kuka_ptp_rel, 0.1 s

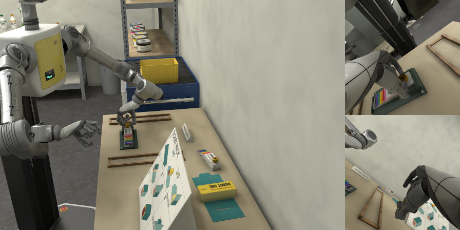R joints 40 58 -120 128 -75 -92 115, 382 -163 136, 76 18 -63, 58 26 77, 28, tips 15 20 122, 17 81 124, 7 47 80, -11 44 71. L joints 34 41 -49 94 -93 99 71, 403 163 47, 1 -1 -100, 92 38 0, 10, tips 17 -32 122, 20 -67 123, 7 -49 67, -11 -47 60. Torso joints 843. Base. Camera 1031 -1451 856, -21 89 -40, 98 22 -2

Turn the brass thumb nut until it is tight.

R: GRIP(27.6)
L: PTP_REL {A1 5.26, A2 0.06, A3 -7.36, A4 0.00, A5 0.99, A6 -0.07, A7 -6.95}
L: GRIP(0.0)
L: SET_thumb({thumb_x 1.1, thumb_y -0.9, thumb_z -0.7})
